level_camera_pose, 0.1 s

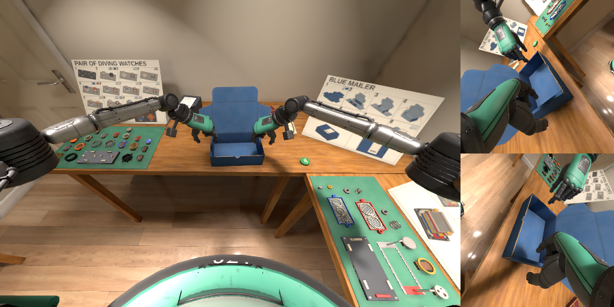R 141 464 473, 18 97 17, -96 14 25, 32, tips 15 15 124, 15 79 125, 6 43 74, -9 40 67, -21 39 59. L -103 457 474, -2 98 19, -100 -1 -8, 32, tips 15 -14 124, 15 -79 125, 6 -43 74, -10 -40 66, -22 -39 60. Base. Head 0 48. Camera 1449, 0 75 66, 100 0 0
R535616368518597517404514525032t500500500i500500500m500500500r500500500l500500500 L474614368498598519400499492032t500500500i500500500m500500500r500500500l500500500 B500500500 E500500

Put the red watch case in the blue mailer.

R541615371516596522403511520037t500495500i500505500 L471613366496599517402500480038t500505500i500495500l500501499
